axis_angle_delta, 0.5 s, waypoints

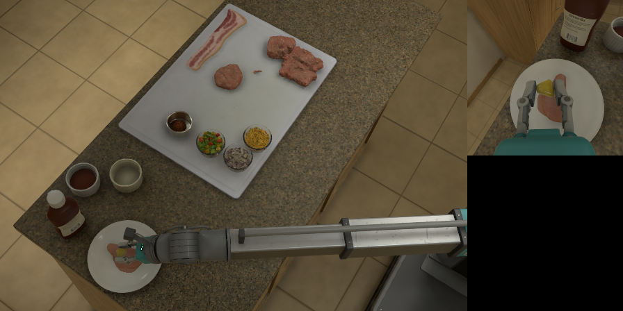R 728 -923 100, 39 -74 -54, -89 -46 -1, 25. Camera 971 -494 1443, -42 -23 -88, -56 83 5

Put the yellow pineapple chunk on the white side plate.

position: 0.0 0.0 -2.8; rotation: 0.91 0.41 0.09 0.3; gripper: 2.4
